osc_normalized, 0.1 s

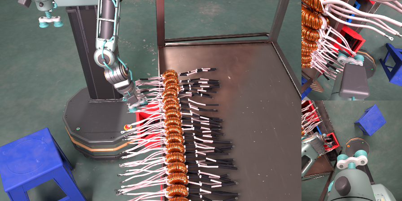R 459 6 370, 0 0 -100, 0 -100 0, 40. L 507 267 20, 0 35 -94, 32 -89 -33, 40. Camera 1309 352 847, -71 -3 -70, 0 100 -4

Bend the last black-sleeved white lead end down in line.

[0.000, 0.000, 0.000, 0.000, 0.000, 0.000, -1.00, 0.003, -0.053, 0.000, -0.059, 0.009, -0.024, -1.00]
